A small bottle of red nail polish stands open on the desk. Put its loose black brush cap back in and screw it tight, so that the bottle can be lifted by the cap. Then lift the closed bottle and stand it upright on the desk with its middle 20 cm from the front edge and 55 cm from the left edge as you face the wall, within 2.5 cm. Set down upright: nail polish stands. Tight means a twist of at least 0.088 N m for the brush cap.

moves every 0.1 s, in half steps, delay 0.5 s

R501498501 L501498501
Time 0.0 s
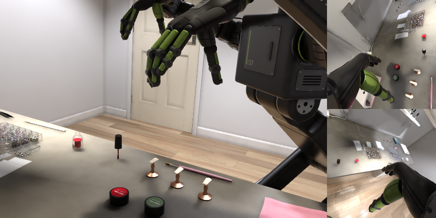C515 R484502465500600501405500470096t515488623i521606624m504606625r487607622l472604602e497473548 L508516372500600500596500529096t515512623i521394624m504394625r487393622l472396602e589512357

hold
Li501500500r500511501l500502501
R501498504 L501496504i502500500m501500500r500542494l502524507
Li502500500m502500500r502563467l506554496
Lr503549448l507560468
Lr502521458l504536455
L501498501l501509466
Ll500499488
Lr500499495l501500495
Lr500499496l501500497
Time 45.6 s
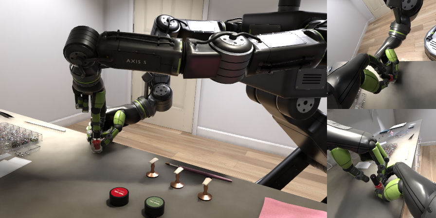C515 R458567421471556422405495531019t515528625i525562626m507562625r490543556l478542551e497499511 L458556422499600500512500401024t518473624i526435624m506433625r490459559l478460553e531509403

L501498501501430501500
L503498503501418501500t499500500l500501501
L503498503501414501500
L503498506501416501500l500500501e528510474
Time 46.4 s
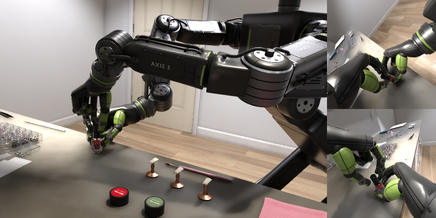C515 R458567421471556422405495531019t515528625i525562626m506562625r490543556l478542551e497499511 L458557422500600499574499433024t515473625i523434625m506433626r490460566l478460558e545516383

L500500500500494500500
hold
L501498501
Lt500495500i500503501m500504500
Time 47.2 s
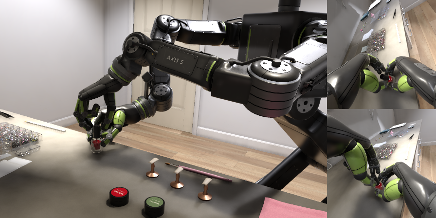C515 R458567421471556422405495531019t515528625i525562626m506562625r490543556l478542551e497499511 L458557422499600500600501495024t515473625i523434625m506433626r490460566l479461559e548520381

Li500506500m500501500
Li500505500
Lt500499500i500505500
Lt501492498i499503498m500506497
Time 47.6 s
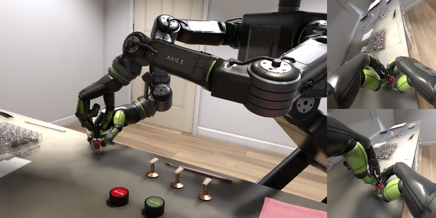C515 R458567421471556422405495531019t515528624i525562626m506562625r490543556l478542551e497499511 L458556422499600500600501495013t515467625i524439626m506439626r490460566l479461559e548520381

Lt502482494i498507496m500510495r500500497l500500497
L501498501500504500500t502480493i498508496m500511495
L501498501499530499500r500500497
L501498501500564497500t501481493r500500497l501499498
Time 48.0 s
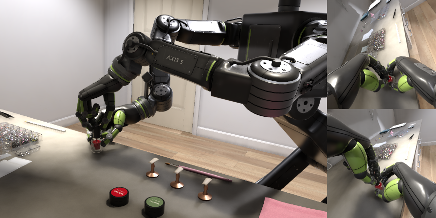C515 R458567421471556422405495531019t515528624i525562626m506562625r490543556l478542551e497499511 L458556422499600500600501495010t515468624i524445626m506440626r490460566l479461559e548520381

L501498501501576499500i497509496r500500497l501499498
L501498501500564500500t499480492i497510496m499511495r500500497l501499498
L500498503500550500500t497483493i498509496m499509496r500500497l500500498
L500498503500546500500t495481493i498510496l500500498
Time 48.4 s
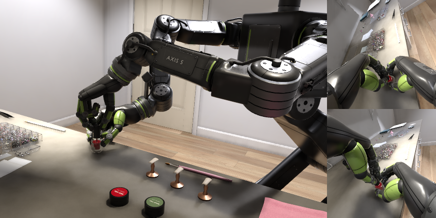C515 R458567421471556422405495531019t515528624i525562626m506562625r490543556l478542551e497499511 L458557422499600500600501491006t516466624i524446625m507442625r490460563l479460557e548520381

L501498501500546500500t494479492i497512495m499509496r500499498l500500498
L503498503499546499500t493477490m500510495l500499498
L503498503499538499500t493476490i497514494m500511495r500499498
L503496503500528500500t491477490i497514494r499499499e483488517
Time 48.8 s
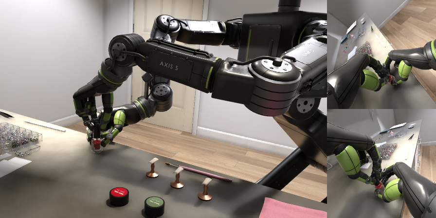C515 R458567421471556422405495531019t515528624i525562626m506562625r490543556l478542551e497499511 L458557422500600500584500446005t520465624i524446625m506443625r490460560l479459554e548519381

R501498501500500500500 L501498501500500500500m500510495r499499499
hold
Lt489477489r500498499
hold
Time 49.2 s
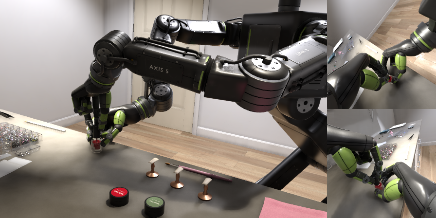C515 R458567421471556422405495531019t516528624i525562626m506561625r490543556l478542551e497499511 L458557422500600500562500421003t522463623i524445625m505444625r490459558l479459552e544519385

hold
L503498503500496500500t488478490m500511494
L503498503500478500500
L503498503500460500500
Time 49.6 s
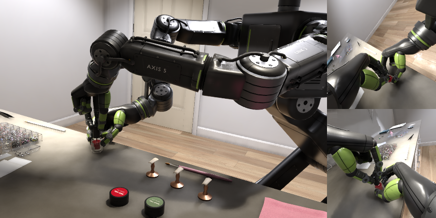C515 R458567421471556422405494532019t516528624i524562626m506561625r490543556l478542551e497499511 L458556422499600500560501420003t522463623i524446625m505444625r490458556l478458551e543517386

L501498501500468500500
Lt490478490i497510496m501513493
hold
hold
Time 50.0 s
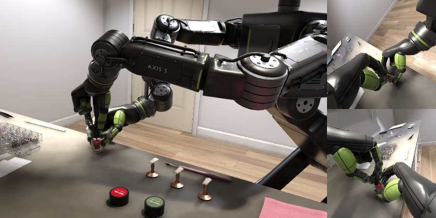C515 R458567421471556422405494532019t516528624i524562626m506561625r490543556l478542551e497499511 L458556422499600500563501422003t521463623i524446625m505444625r490457556l478458551e543518386

Rt500515496i498491497m500494498 Lt495489496i499505498m499508497
Rt499500500i500499500m500500501 Lt500499500i500501500m499500500
Rt500498500i500502500m500502500 Lt500502500i500498500m499498500
Rt499497500i500504500m500504500 Lt499503500i500496500m500496500
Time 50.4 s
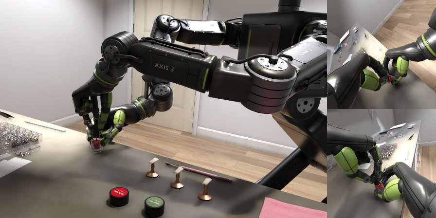C515 R458567421471556422405494532019t517528624i524562626m506561625r490543556l478542551e497499511 L458556422500600500576500435003t517463623i524448624m506441626r490457556l478458551e546518383

Rt499491499i500511499m500512499r500499502l500499501 Lt498510500i502484501m500490500r500501502l500501502
Rt499489499i500514499m500514499r500497503l500500503 Lt498514500i500482500m501488499r500503503l500501504
Rt499494500i499509500m500510500r500498506l500499503 L503498503t498511500i499488500m501493499r500501505l500501503
Ri499503500m500504500r500499504l501498506 Lt499503500r500501503l501501505
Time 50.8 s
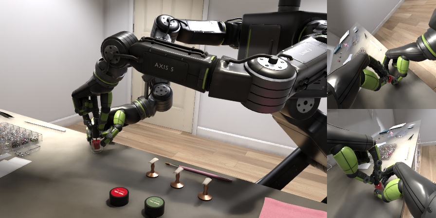C515 R458567421471556422405494532022t517526625i525563626m506562626r490543556l478542551e497499511 L458556422500600500576500434005t518465624i524448625m505441626r490457556l478458551e546518383

Ri499499500 Lr500500502
Rr500500502l500500503 Lr500500502l501501504
R503494511501502501500r500500502l500500502 L501498501500480500500r500500502l500500502
R509488527506504503500r500500502e492498521 L500498503500446500500r500500502e513518493
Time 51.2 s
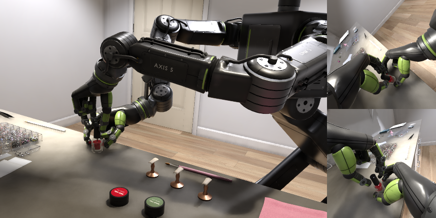C515 R458568421471556422405495531044t516517624i525576625m506575625r490541558l478541553e497499511 L458557422500600500575500434030t516476624i525432625m506430625r490459559l478460554e546518383

R520478544508508503500r500500502e489492532 L501496504499438501500m500501500r500500502l500500501e507520499
R527470560513512505500r500500502e488490542 L503494503499464501500r500500502
R532460566515512507500r500500502e489482544 L501492501500488500500r500500502
R538458566517514506500
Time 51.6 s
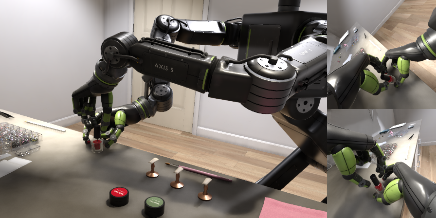C515 R458567421471556422405495531045t516517624i524577625m506577625r490540563l478539558e497499511 L458557422500600500576500436032t516477624i524430625m506429625r490459562l479461559e546518383

R537456559517514506500
R534460550514512506500
R527468540511508506500
R520476530508506503500
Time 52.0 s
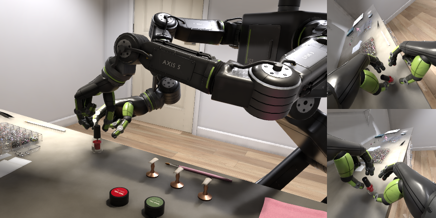C515 R462563432464561429408489537045t516517624i523577625m506577625r490540565l478539559e495497517 L458556422500600500593500464032t516477624i524430625m506430625r490459565l479461560e548521381

R514484520506506503500
R507492510
R503498503500500500500
hold
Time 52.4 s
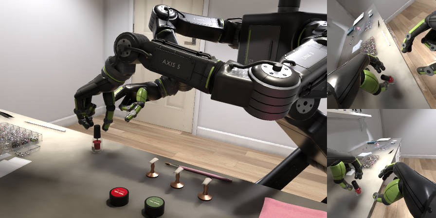C515 R469555444455566440412480544045t516517624i523577625m506577625r490540566l478539559e494490522 L458556422500600500593500464032t516477624i524430625m506430625r490459566l479461560e548521381

hold
L503500500
L504500499
L504500499
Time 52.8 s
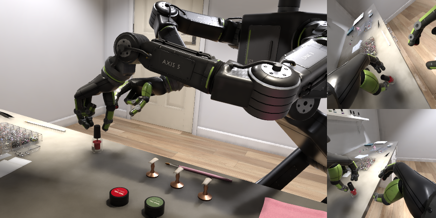C515 R471552448452567444414477546045t516517624i523577625m506577625r490540566l478539559e495487523 L458556422500600500593500464032t516477624i524430625m506430625r490459566l479461560e548521382

hold
hold
hold
Lt499496500i500504500m500504500
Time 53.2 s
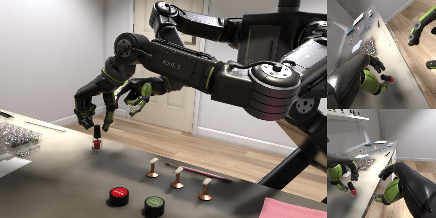C515 R471552448453568443414478545045t516517624i523577625m506577625r490540566l478539559e495487523 L458556422500600500593500464032t516477624i524430625m506430625r490459566l479461560e548521381

hold
Lt500496500i500504500m500504500
Lt500497500i500504500m500504500
Lt500497500i500504500m500504500
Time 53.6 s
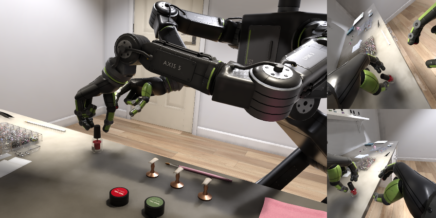C515 R471552448453568443414478545045t516517624i523577625m506577625r490540566l478539559e495487523 L459557421500600500593500464032t516477624i524430625m506430625r490459566l479461560e548521381

Lt500497500i500504500m500504500
Lt500497500i500504500m500504500
Lt500497500i500504500m500504500
Lt500497500i500504500m500504500
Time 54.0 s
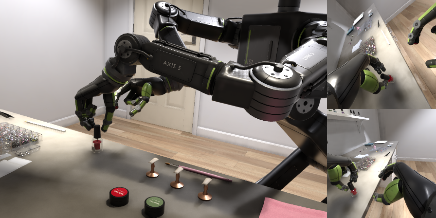C515 R471552448453568443414478545045t516517624i523577625m506577625r490540566l478539559e495487523 L459557422500600500593500464023t515473624i524434625m506434625r490459566l479461560e548521381

Lt500502500i500505500m500505500
Li500505500m500499500
Li500505500m500499500
Li500505500
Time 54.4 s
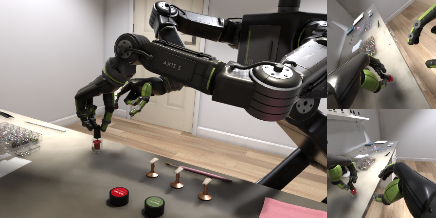C515 R471552448453568443414478545045t516517624i523577625m506577625r490540566l478539559e495487523 L458557422500600500593500464014t515469624i524439625m506440625r490459566l479461560e548521381

Lt500495499i499501499m500503499l500500499
Lt501492499i499501499m500505499r500500497l500500497
Ll501500497
Li499504499r500500497
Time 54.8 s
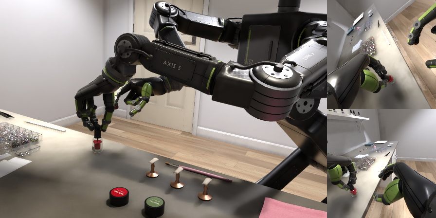C515 R471552448453568443414478545045t516517624i523577625m506577625r490540566l478539559e495487523 L458556422500600500593500464012t515471624i524445626m506442625r490459566l479461560e548521381

Lt500493498i499505498m500504498r500500497l501499498
Lt500491498m500505498l501500498
Lr500500497l500500498
Lr500500497l500500498
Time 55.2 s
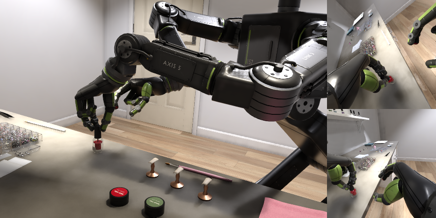C515 R471552448453568443414478545045t516517624i523577625m506577625r490540566l478539559e495487523 L459557422500600500593500464009t515469624i524446625m506443625r490459564l478461558e548521381

Lt501491497l500500498
Lr500499497l500499498
L501486501
L501464501
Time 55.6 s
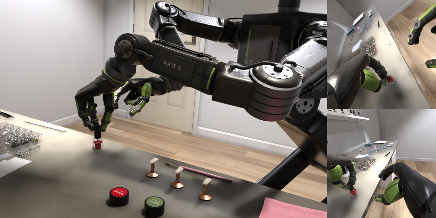C515 R471552448453568443414478545045t516517624i523577625m506577625r490540566l478539559e495487523 L459557422500600500593500464008t515468624i524447625m507443625r490459561l479460555e548521381

L500438494m499505497r499499499l500499499
L499422479
L498430455
L496458426
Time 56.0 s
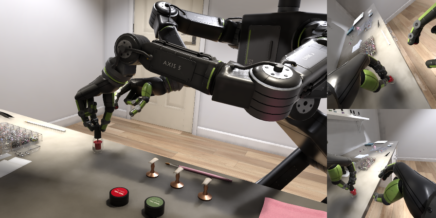C515 R471552448453568443414478545045t516517624i523577625m506577625r490540566l478539559e495487523 L459556421500600500593500464008t515468624i524446625m507443625r490459557l479460552e548521381

L495482408
R501498501 L497494404
L497504407t501490497r500499499
L497520412t501489497i499505498m500506497
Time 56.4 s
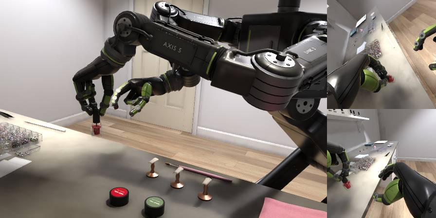C515 R471552448453567443414478545045t516517624i523577625m506577625r490540566l478539559e495487523 L458544418500600500593500464008t515468624i524446625m506444625r490458556l478459551e547516380

L499538435t501487496i498506498m500507497
L500554465
L500554486t501489497i499505498
L501544499t501491498i499504499m499506498
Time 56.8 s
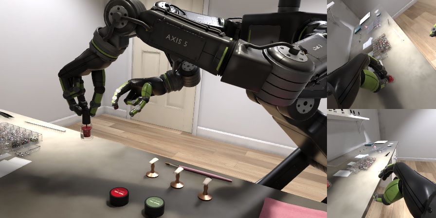C515 R471552448453568443414478545045t516517624i523577625m506577625r490540566l478539559e495487523 L457541399500600500593500464008t515468624i524446625m506444625r490458556l478459551e550513377

L503526503
hold
hold
hold
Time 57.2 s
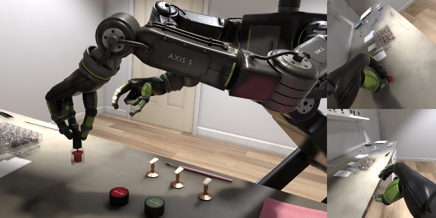C515 R471552448453568443414478545045t516517624i523577625m506577625r490540566l478539559e495487523 L456550386500600500593500464008t515468624i523446625m507443625r490457556l478459551e551515376

hold
hold
hold
L500496503
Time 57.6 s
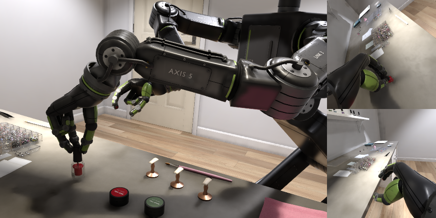C515 R471552448453568443414478545045t516517624i523577625m506577625r490540566l478539559e495487523 L456555386500600500593500464008t515468624i523446626m506444625r490457556l478459551e552519376

hold
hold
hold
L501498501
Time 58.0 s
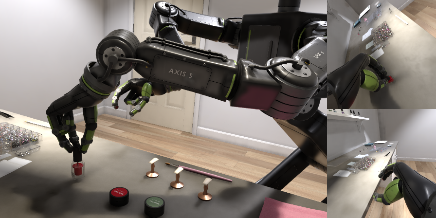C515 R471552448453568443414478545045t516517624i523577625m506577625r490540566l478539559e495487523 L456555386500600500593500464008t515468624i523446626m506444625r490457556l478459551e552519376

L503504503
L503508503
L501508501
L501508501
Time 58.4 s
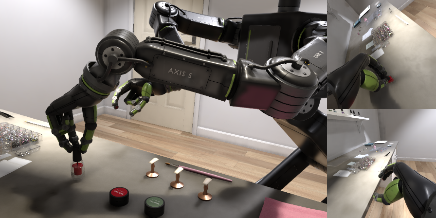C515 R471552448453568443414478545045t516517624i523577625m506577625r490540566l478539559e495487523 L456555386500600500593500464008t515468624i523446626m506444625r490457556l478459551e552519377

L503496503
hold
Lt500490497
hold
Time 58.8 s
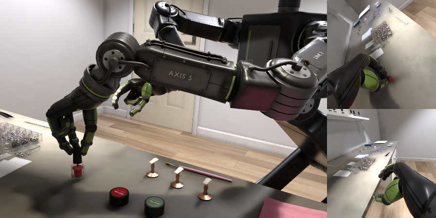C515 R471552448453568443414478545045t516517624i523577625m506577625r490540566l478539559e495487523 L456557386500600500593500464008t515468624i523446626m506444625r490457556l478459551e552519377

hold
hold
Lt500493498i500503499m500504498
Lt500497499i500501499m500502499
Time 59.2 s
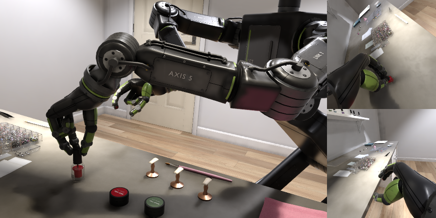C515 R471552448453568443414478545045t516517624i523577625m506577625r490540566l478539559e495487523 L456557386500600500593500464008t515468624i523446626m506444625r490457556l478459551e552519377

Lt500501500i500499500m500499500
Lt500503500i500497500m500497500
Lt500505500i500495500m500495500
Lt500512500i499485500m500487500r500502504l500501502
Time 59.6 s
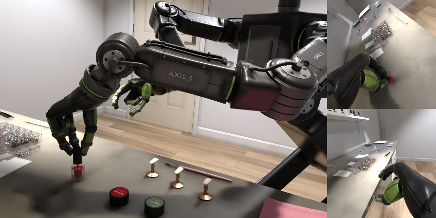C515 R471552448453568443414478545045t516517624i523577625m506577625r490540566l478539559e495487523 L456557386500600500593500464008t515468624i523446626m506444625r490457556l478459551e552519377

L500498503t500510500m500488500r500501503l501502505
Lt500503500i500489500r500501506l500501504
Lr500501504
Lr500500502l500500502
